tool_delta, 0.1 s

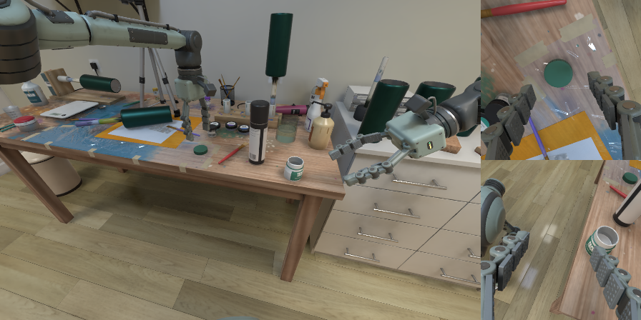R 231 262 333, -80 59 2, 3 1 100, 78. L -137 288 549, -1 100 0, -50 -1 -86, 68. Camera 1068, 0 60 80, 100 0 0

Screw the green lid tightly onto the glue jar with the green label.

R478524515475515515500 L499498503501500499500
